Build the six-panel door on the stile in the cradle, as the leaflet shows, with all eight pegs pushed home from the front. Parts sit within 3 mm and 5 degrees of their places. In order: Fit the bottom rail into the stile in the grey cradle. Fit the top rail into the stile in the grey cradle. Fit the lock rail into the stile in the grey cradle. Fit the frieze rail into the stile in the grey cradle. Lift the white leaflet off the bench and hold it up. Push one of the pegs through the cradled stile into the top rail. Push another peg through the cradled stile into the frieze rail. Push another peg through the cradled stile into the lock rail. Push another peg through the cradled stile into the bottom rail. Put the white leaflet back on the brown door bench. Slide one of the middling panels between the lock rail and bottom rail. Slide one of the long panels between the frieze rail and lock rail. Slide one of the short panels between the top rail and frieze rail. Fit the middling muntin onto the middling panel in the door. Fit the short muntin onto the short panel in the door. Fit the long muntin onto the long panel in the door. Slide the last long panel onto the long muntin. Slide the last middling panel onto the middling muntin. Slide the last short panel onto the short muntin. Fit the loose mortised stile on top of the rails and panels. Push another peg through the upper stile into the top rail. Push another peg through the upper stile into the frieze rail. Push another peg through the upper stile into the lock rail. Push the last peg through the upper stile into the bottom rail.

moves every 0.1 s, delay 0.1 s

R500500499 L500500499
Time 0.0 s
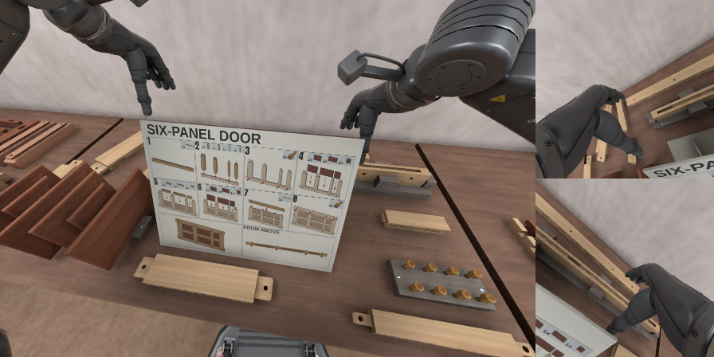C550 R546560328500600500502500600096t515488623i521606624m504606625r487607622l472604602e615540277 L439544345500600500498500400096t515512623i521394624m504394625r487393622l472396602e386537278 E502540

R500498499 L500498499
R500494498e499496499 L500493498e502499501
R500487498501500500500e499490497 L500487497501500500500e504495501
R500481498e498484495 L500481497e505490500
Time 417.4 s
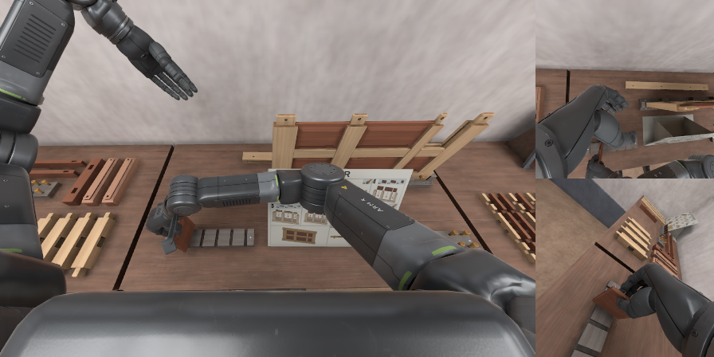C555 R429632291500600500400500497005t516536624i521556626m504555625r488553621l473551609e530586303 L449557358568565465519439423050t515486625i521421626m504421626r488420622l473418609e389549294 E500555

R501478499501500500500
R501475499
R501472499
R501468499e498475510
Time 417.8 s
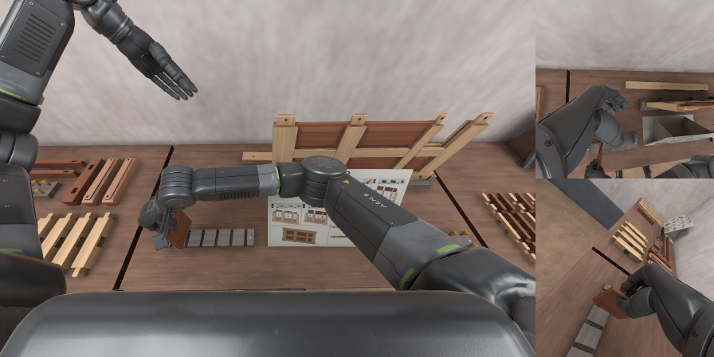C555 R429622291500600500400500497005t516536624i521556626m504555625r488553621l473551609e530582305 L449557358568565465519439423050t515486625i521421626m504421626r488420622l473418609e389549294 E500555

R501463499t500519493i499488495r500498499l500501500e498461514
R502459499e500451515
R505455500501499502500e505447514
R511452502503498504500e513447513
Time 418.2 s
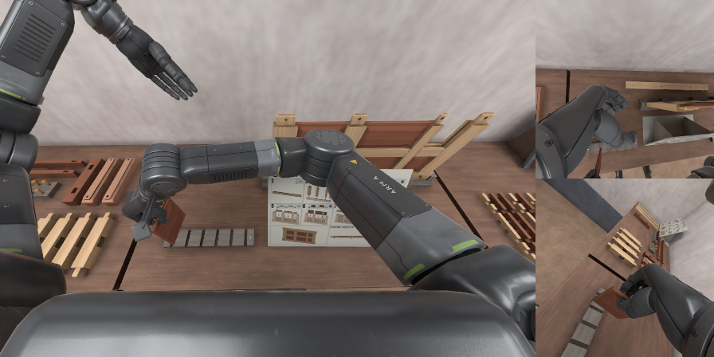C555 R429607291500600501400500497005t516536624i521556626m504554625r487553621l473552609e529568310 L449557358568565465519439423050t515486625i521421626m504421626r488420622l473418609e389549294 E500555

R526458506505498507500e533456514
R542465510507498509500e550479513
R552473514507499509500e561497510
R554476515505500508500
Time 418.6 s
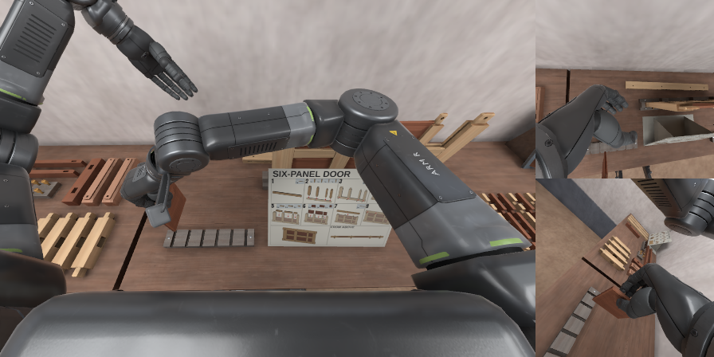C555 R440590295489599508401490494004t516536624i521556626m504554625r487553621l473552609e541551315 L449557358568565466519439423050t515486625i521421626m504421626r488420622l473418609e389549294 E500555

R554479515503501507500
R554481515502502506500
R555481515502504506500
R555482516501505505500
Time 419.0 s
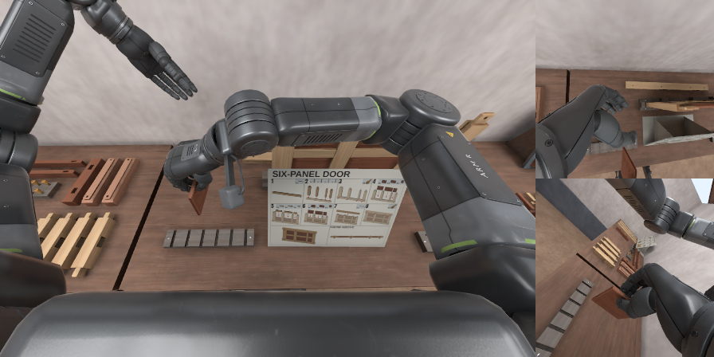C555 R461581301479597513402480495004t516536624i521556626m504554625r487553621l473552609e567552316 L449557358568565466519439423050t515486625i521421626m504421626r488420622l473418609e389549294 E500555

R554483516500505504500
R554483516500506504500t499519493m501495497e560496475
R554483516499507504500
R554483516499507504500
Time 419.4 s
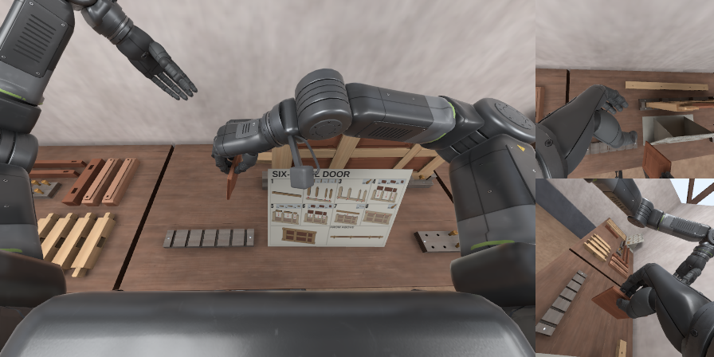C555 R480575308474595515404474502004t515536624i521556626m504554625r487553621l473552609e592552308 L449557358568565465519439423050t515486625i521421626m504421626r488420622l473418609e389549294 E500555

R554485517498508503500
R554485517498509502500
R553485516497510501500
R554484516496510501500
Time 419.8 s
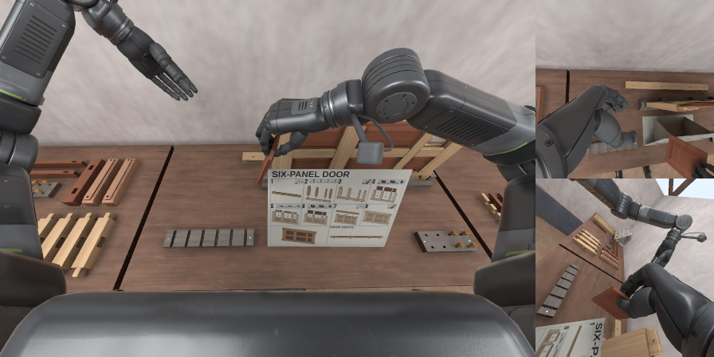C555 R505567316471594517406469515004t515536624i521555625m504554625r487553621l473552609e612552294 L449557358568565465519439423050t515486625i521421626m504421626r488420622l473418609e389549294 E500555

R554484517496511501500m500496498
R554485517496512501500
R553486517496513500500
R553485518496513500500
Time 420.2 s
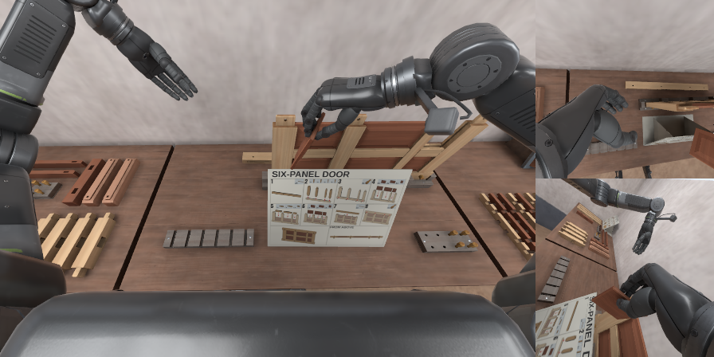C555 R527561323472595516411469532004t515536624i521555625m504554625r487553621l473552609e625551278 L449557358568565465519439423050t515486625i521421626m504421626r488420622l473418609e389549294 E500555

R553485517496514500500e515492471
R553486517495514499500e511493473
R553486517495515499500e507493479
R552486518495515498500
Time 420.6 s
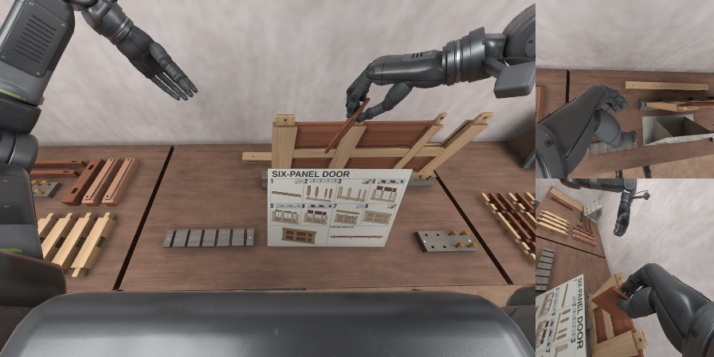C555 R548555331475596514419471551004t515536624i521555625m504554625r487553621l473552609e632548266 L449557358568565466519439423050t515486625i521421626m504421626r488420622l473418609e389549294 E500555

R553487518495516498500
R552487518495517498500
R553487518495518497500
R553486518495518496500
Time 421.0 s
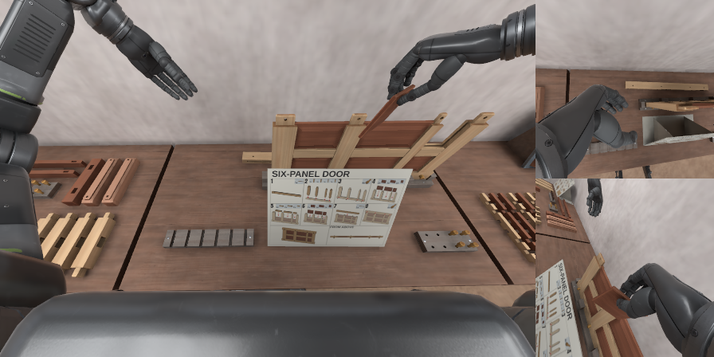C555 R570549339481597512432478570004t515536624i521555625m504554625r487553621l473552609e634546261 L449557358568565466519439423050t515486625i521421626m504421626r488420622l473418609e389549294 E500555

R552487518495517496500
R552488518495518496500
R552489518495518496500e497492507
R552488519495519496500e495489511
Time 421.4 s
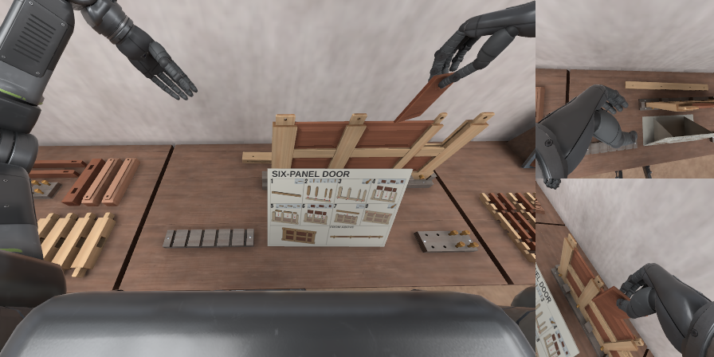C555 R590545345487599509449485585004t515536624i521555625m504554625r487553621l473552609e633544262 L449557358568565466519439423050t515486625i521421626m504421626r488420622l473418609e389549294 E500555

R552489519495519495500
R552491519495518494500t499518494i500487495
R553491519495517494500
R553493520496516495500
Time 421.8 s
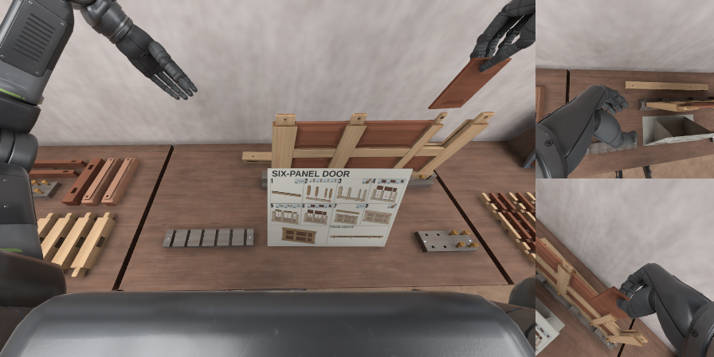C555 R615539354495600503475495597004t515535624i522555625m504554625r487553621l473552609e631540267 L449556358568565466519439423050t515486625i521421626m504421626r488420622l473418609e389549294 E500555

R553496520498510497500
R551502519499504498500t499520493i498490496m500497499
R537517514
R521530508
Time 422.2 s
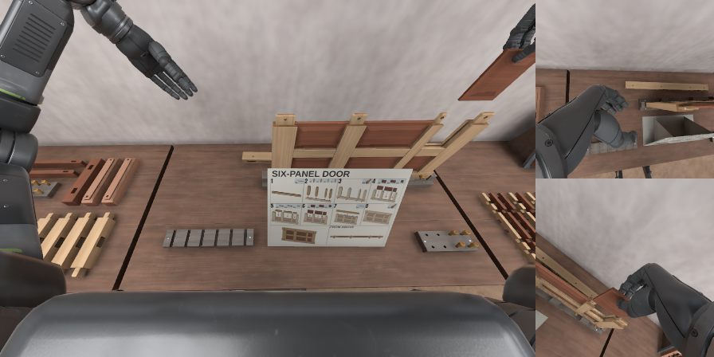C555 R636539362498600500487500599004t514535625i521554625m504554625r487553621l473552609e625535276 L449556358568565466519439423050t515486625i521421626m504421626r488420622l473418609e389549294 E500555

R508524503
R502509500
hold
hold
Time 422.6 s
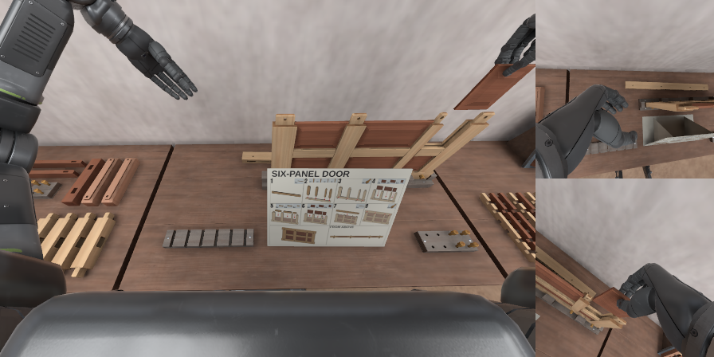C555 R640547363499600500486500599004t514536625i521555625m504554625r487553621l473552609e625538276 L449556358568565466519439423050t515486625i521421626m504421626r488420622l473418609e389549294 E500555

R499500499
hold
hold
hold
hold
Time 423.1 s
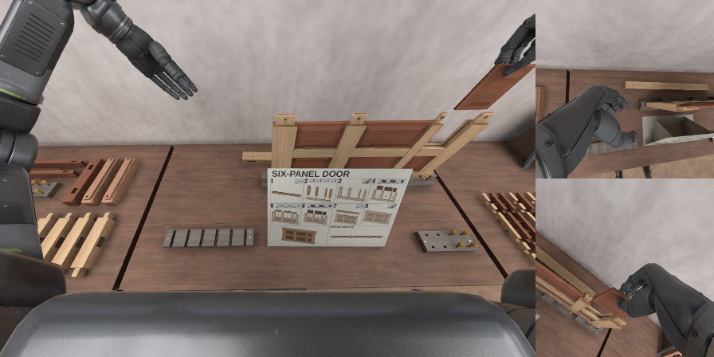C555 R640547363499600500486500599004t514536625i521555625m504554625r487553621l473552609e626538276 L449556358568565465519439423050t515486625i521421626m504421626r488420622l473418609e389549294 E500555

hold
R498500499
Rt500519493i499488495m501496498e501497497
hold
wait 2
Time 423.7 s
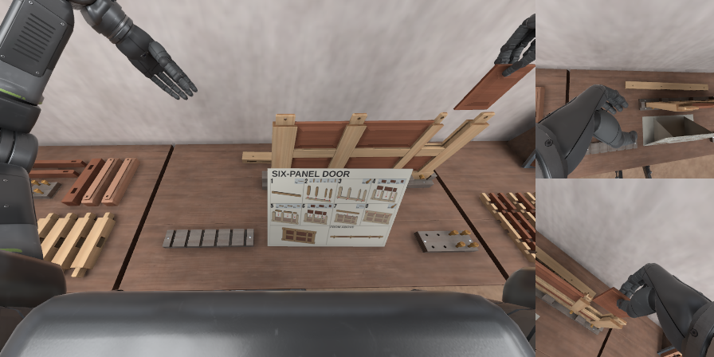C555 R639547363499600500486500599004t514535625i520554625m505554625r487553621l473552609e626537276 L449556358568565465519439423050t515486625i521421626m504421626r488420622l473418609e389549294 E500555

R498504500501503498500
R497508501502506497500
R497513500
R499515499501502499500
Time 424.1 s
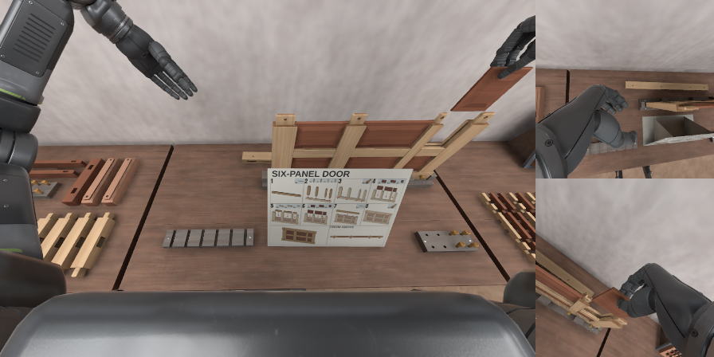C555 R639549364502600502491498600004t514535625i520554625m505554625r487553621l473552609e627539274 L449556358568565465519439423050t515486625i521421626m504421626r488420622l473418609e389549294 E500555

R499518499
R500517499
R499510499
R499503498
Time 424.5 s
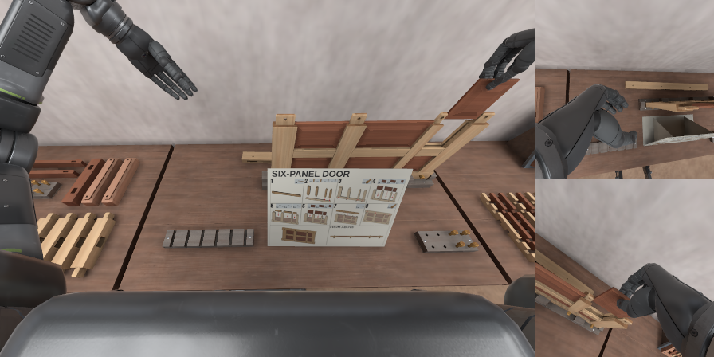C555 R639556364502600502492498600004t514535625i520554625m505554625r487553621l473552609e629542271 L449556358568565465519439423050t515486625i521421626m504421626r488420622l473418609e389549294 E500555

hold
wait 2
Rt501519493m500497499r500498499
hold
hold
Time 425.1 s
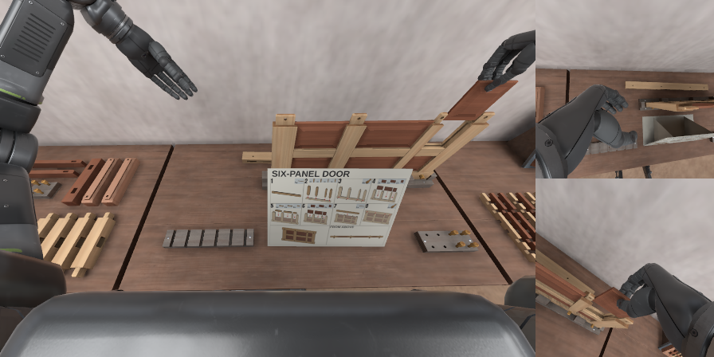C555 R639556364502600502492498600004t514535625i520554625m505554625r487553621l473552609e629543270 L449556358568565465519439423050t515486625i521421626m504421626r488420622l473418609e389549294 E500555

R503501500500500503500
R506502500500500506500
R506505499500500505500
R502506499
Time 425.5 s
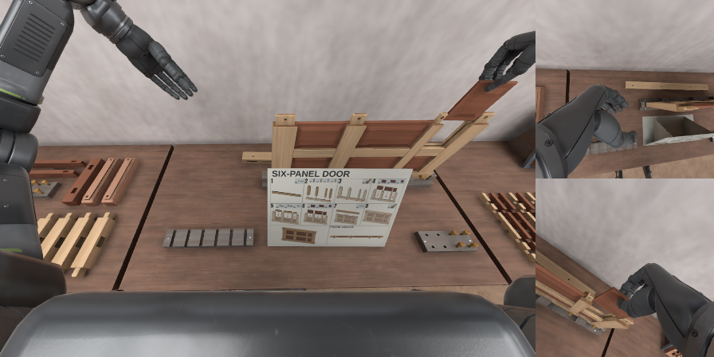C555 R640557364498600502492498600004t514535625i520554625m505554625r487554621l473552609e629543271 L449556358568565466519439423050t515486625i521421626m504421626r488420622l473418609e389549294 E500555

R500505499
R499502499500500499500
R498501499500500498500
R496502499500500497500
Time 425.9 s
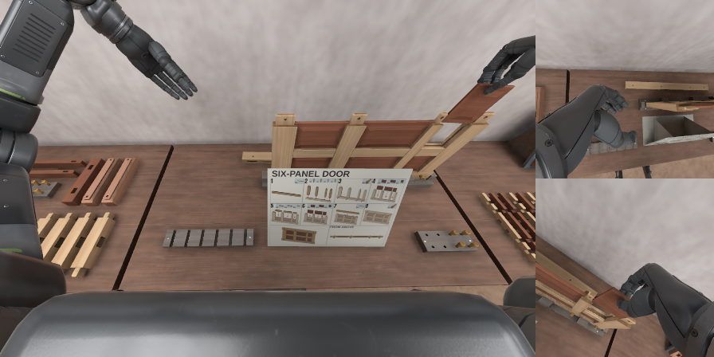C555 R640559364496600502492498600004t514535625i520554625m505554625r487553621l473552609e629543271 L449556358568565466519439423050t515486625i521421626m504421626r488420622l473418609e389549294 E500555

R495504499500500496500
R496504499500500496500
R497505499
R497506499
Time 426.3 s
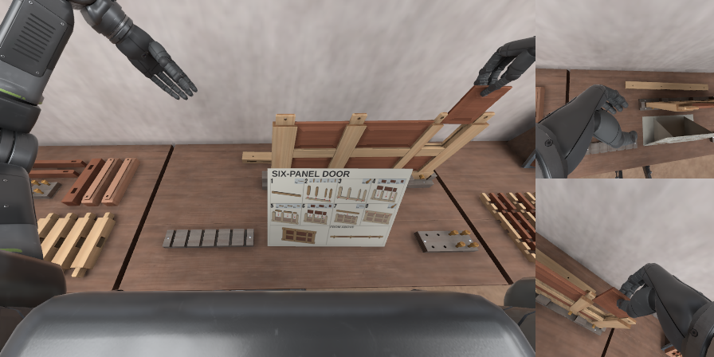C555 R639560364501600502492498600004t514535625i520554625m505554625r487554621l473552609e630544270 L449556358568565465519439423050t515486625i521421626m504421626r488420622l473418609e389549294 E500555

hold
hold
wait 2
R500500499
hold
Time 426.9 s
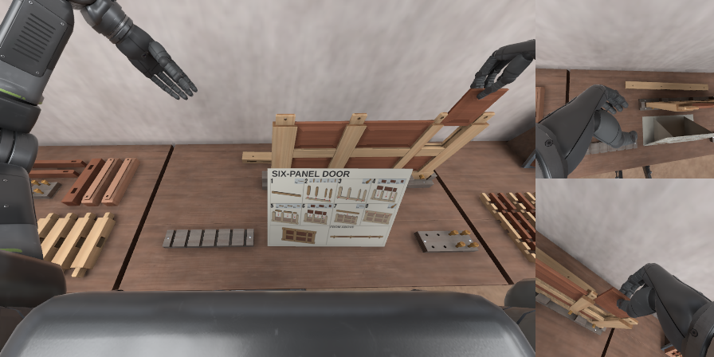C555 R639562364502600502492498600004t514536625i520554625m505554625r487553621l473552609e630545269 L449556358568565465519439423050t515486625i521421626m504421626r488420622l473418609e389549294 E500555

hold
hold
R499513498
R499526498501500499500t502519493
R500534498
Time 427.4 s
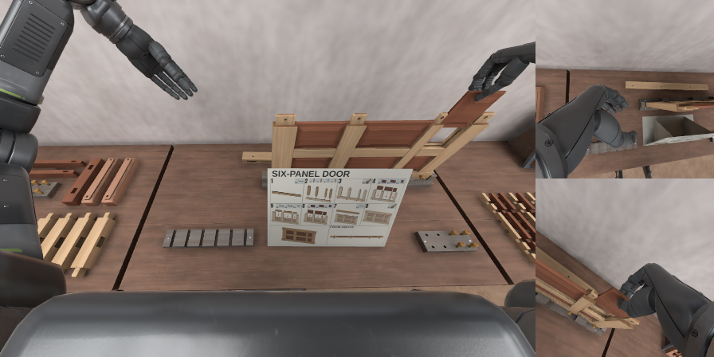C555 R639565364502600502492498600004t514536625i520554625m505554625r487553621l473552609e630545269 L449556358568565465519439423050t515486625i521421626m504421626r488420622l473418609e389549294 E500555

R500533499501500500500
R500534499
R499532499500500501500
R499525499
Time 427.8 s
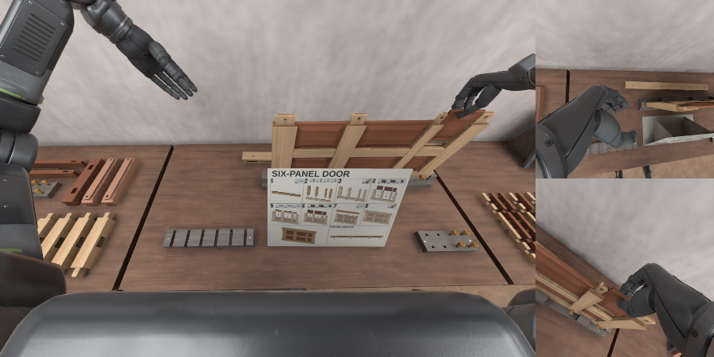C555 R639577364502600503492497600004t515536625i520555625m505554625r487553621l473552609e632550264 L449556358568565465519439423050t515486625i521421626m504421626r488420622l473418609e389549294 E500555

R500516499
R499510499
R499507499
hold
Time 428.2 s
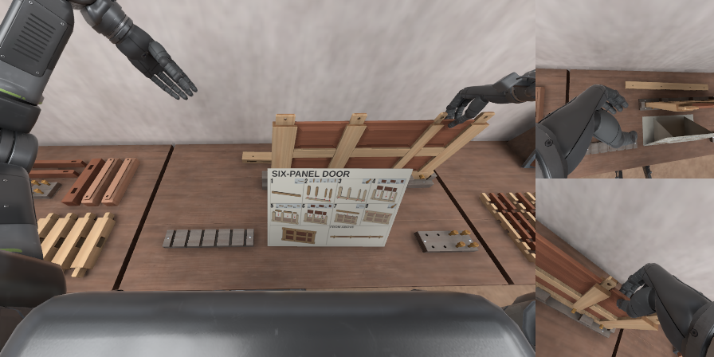C555 R639586364501600503492498600004t515536625i520555625m505554625r487553621l473552609e633552263 L449556358568565465519439423050t515486625i521421626m504421626r488420622l473418609e389549294 E500555

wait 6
R500501499t501510497i500494498m500498499r500499500
Rt501500500i500499500m500499500r500499500
Rt500499500i500501500m500501500r500501500l500501500
Rt500499500i500502500m500502500r500502500l500502500
Rt500499500i500502500m500503500r500503500l500503500
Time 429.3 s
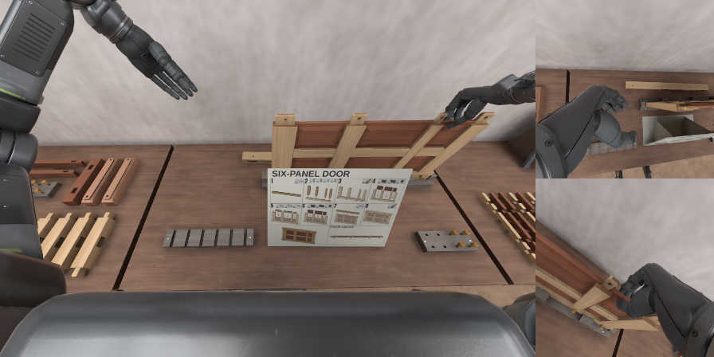C555 R639586364501600503492497600007t515533625i520555626m504555625r487553621l473552609e633552263 L449556358568565466519439423050t515486625i521421626m504421626r488420622l473418609e389549294 E500555

Rt500498500i500503500m500503500r500503500l500503500
Rt500493499i500510499m500509500r500509500l498512500
Rt500493499i500510499m500510500r500510500l499512501
Rt500495500i500507500r500509500l500510501
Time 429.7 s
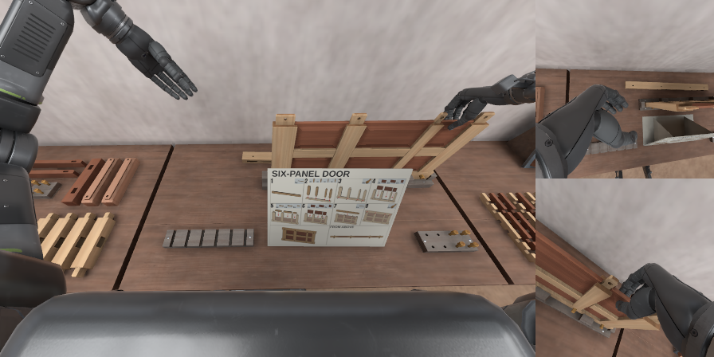C555 R639586364501600503492498600015t515531625i520560625m504560625r487559621l473558609e633552263 L449556358568565466519439423050t515486625i521421626m504421626r488420622l473418609e389549294 E500555

Rl501506500
Rr501502500
Rt500501500i501500500l500502500
hold
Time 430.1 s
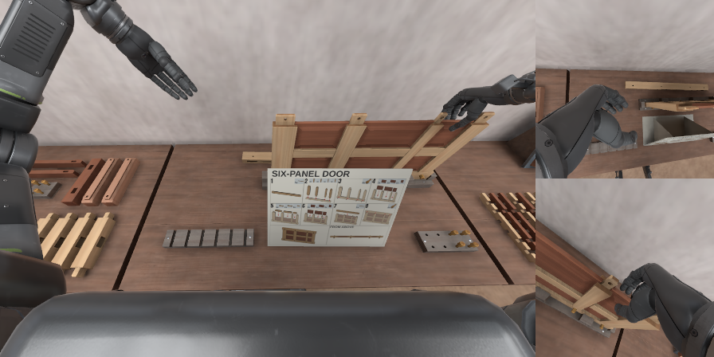C555 R639586364501600503492498600027t515526625i520567625m504567625r487567621l473568609e633552263 L449556358568565466519439423050t515486625i521421626m504421626r488420622l473418609e389549294 E500555

hold
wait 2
R499487499 L507519509500503504500t500505500i500495500m500495500r500496500l500497500
R499474499e499492504 L514537520501505509500t500508500i500492500m500491500r500492500l500495501
R499468500e499489505 L518547527502507513500
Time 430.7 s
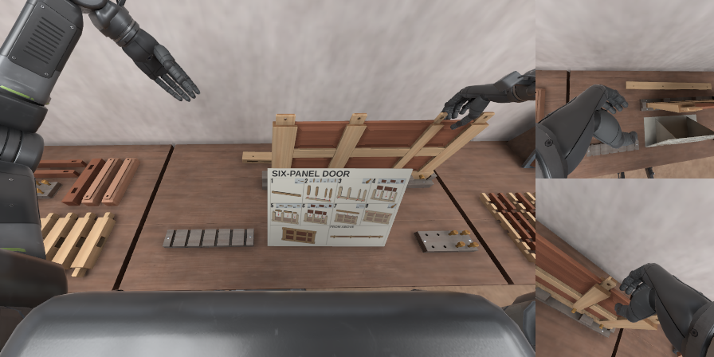C555 R639583364501600503492497600026t515526625i521567625m504567625r488567621l473570609e633552263 L451561361564568464519440422055t515489625i521418626m504418626r488417622l473416609e390549295 E500555

R500473500 L517545529503508514500
R500483499 L518546529504509515500l500497499
R500493499 L518545528506510515500
L519545527507510515500
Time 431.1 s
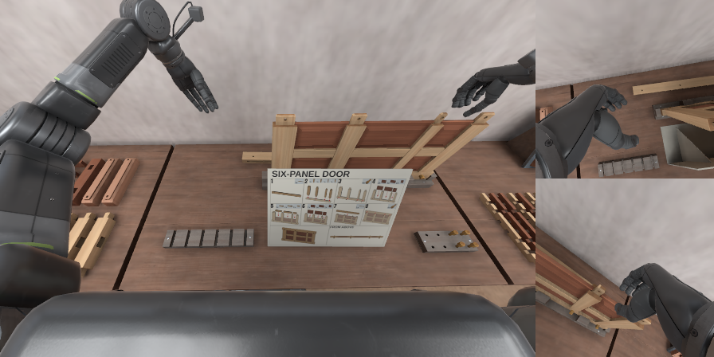C555 R639574364501600503492497600026t515526625i521567625m504567625r488567621l473570609e632548265 L456578371548578460521446418066t515494625i521413626m504412626r488412622l473413610e402552304 E500555

R499500499 L520546526507511514500
L521547524509511513500e533507514
L521546523510511512500e530509509
L522546520512510511500
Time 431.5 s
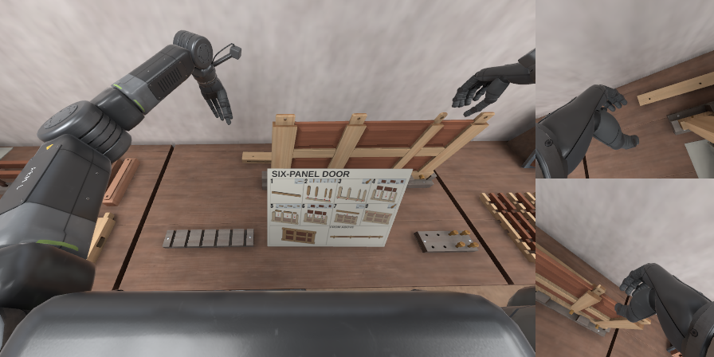C555 R639574364501600503492498600026t515526625i521567625m504567625r488567621l473570609e632548265 L465600383522590463516460410066t515494625i521413626m504412626r488412622l473410609e416555310 E500555

L524548518513510510500
L524550514515510508500
L524550511517509506500
L523551506518508505500
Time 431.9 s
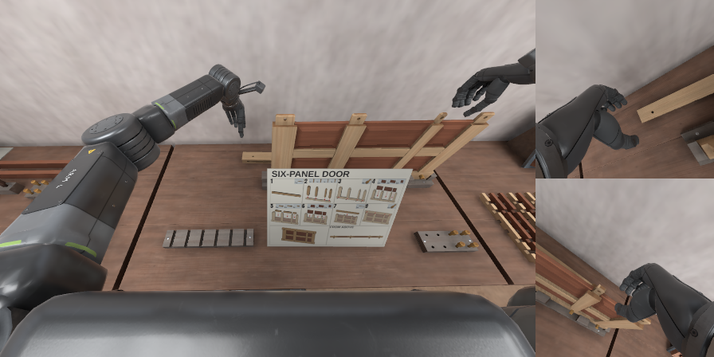C555 R639574364501600503492498600026t515526625i521567625m504567625r488567621l473570609e632548265 L474619391505597478507478403066t515494625i521413626m504412626r488412622l473410609e427562312 E500555

L521552503518507503500
L513550500513504501500
L506546499507502500500e508522493
L500529499e506510497
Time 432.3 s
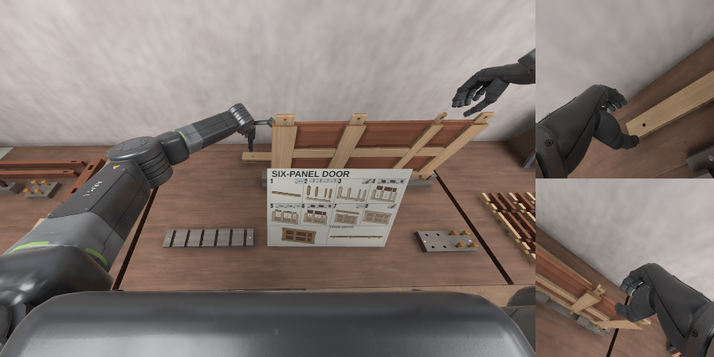C555 R639574364501600503492498600026t515526625i521567625m504567625r488567621l473570609e632548265 L481640394500600498499498400066t515494625i521413626m504412626r488412622l473410609e430574310 E500555

Le501503498
hold
hold
L499500499501500500500
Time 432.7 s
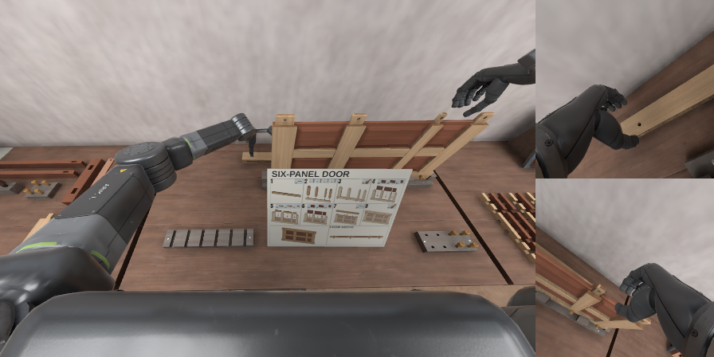C555 R639574364501600503492498600026t515526625i521567625m504567625r488567621l473570609e632548265 L481645394500600499499499400066t515494625i521413626m504412626r488412622l473410609e432577309 E500555

hold
hold
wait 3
L498500499
hold
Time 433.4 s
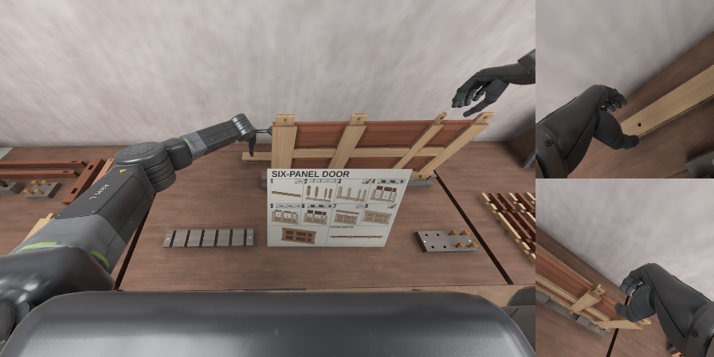C555 R639574364501600503492498600026t515526625i521567625m504567625r488567621l473570609e632548265 L481645394500600500499500400066t515494625i521413626m504412626r488412622l473410609e432577309 E500555

hold
hold
L498510499
L497520499499500499500
L498530499
